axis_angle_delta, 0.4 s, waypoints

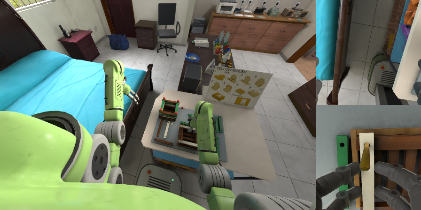R 465 -131 59, 0 0 -100, -100 -3 0, 16, tips 19 -17 146, 18 15 146, -18 15 146, -18 -17 146. L 470 347 214, 0 0 -100, 18 -98 0, 126, tips 18 74 147, 18 -74 147, -18 -74 147, -18 74 147. Base. Camera 102 21 779, 56 16 -81, 27 -96 0

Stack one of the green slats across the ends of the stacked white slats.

right position: -0.4 -0.9 8.9; rotation: -0.01 0.00 -1.00 21.7; gripper: 2.6; thumb: 0.0 -0.5 0.1; index: 0.0 0.6 0.1; middle: 0.0 0.6 0.1; ring: 0.0 -0.5 0.1
left position: 0.0 0.0 0.0
base: 0.0 0.0 0.0
